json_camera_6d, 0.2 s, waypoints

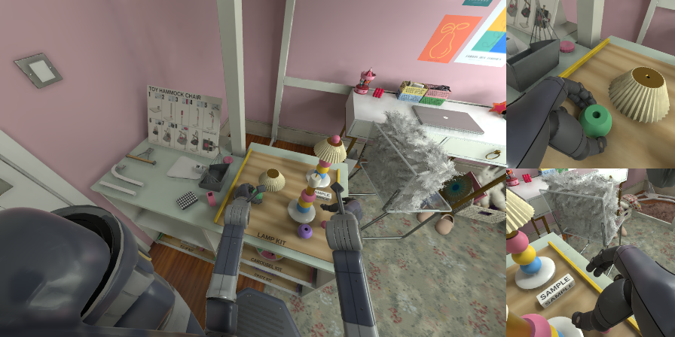R 286 126 635, -14 3 99, 98 -16 15, 64, tips 15 7 125, 24 86 125, 7 87 126, -10 40 66, -21 39 60. L 11 114 759, 53 26 81, 53 64 -56, 46, tips 15 -17 124, 24 -79 125, 6 -78 125, -10 -40 65, -21 -39 59. Base. Camera 678, 1 -66 -75
{"right": {"position": [0.286, 0.126, 0.635], "rotation": [-0.160, -0.987, 0.007, 0.976, -0.157, 0.148], "gripper": 0.064, "thumb": [0.015, 0.007, 0.125], "index": [0.024, 0.086, 0.125], "middle": [0.007, 0.087, 0.126], "ring": [-0.010, 0.040, 0.066], "little": [-0.021, 0.039, 0.060]}, "left": {"position": [0.011, 0.114, 0.759], "rotation": [0.663, -0.722, -0.196, 0.532, 0.639, -0.555], "gripper": 0.046, "thumb": [0.015, -0.017, 0.124], "index": [0.024, -0.079, 0.125], "middle": [0.006, -0.078, 0.125], "ring": [-0.010, -0.040, 0.065], "little": [-0.021, -0.039, 0.059]}, "base": [0.000, 0.000, 0.000]}

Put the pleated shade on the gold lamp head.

{"right": {"position": [0.286, 0.126, 0.636], "rotation": [-0.159, -0.987, 0.007, 0.976, -0.157, 0.148], "gripper": 0.064, "thumb": [0.015, 0.007, 0.124], "index": [0.024, 0.086, 0.125], "middle": [0.006, 0.087, 0.126], "ring": [-0.010, 0.040, 0.066], "little": [-0.022, 0.039, 0.060]}, "left": {"position": [0.011, 0.114, 0.759], "rotation": [0.664, -0.722, -0.195, 0.532, 0.639, -0.555], "gripper": 0.030, "thumb": [0.016, -0.034, 0.121], "index": [0.023, -0.067, 0.123], "middle": [0.006, -0.069, 0.123], "ring": [-0.010, -0.040, 0.061], "little": [-0.020, -0.040, 0.055]}, "base": [0.000, 0.000, 0.000]}
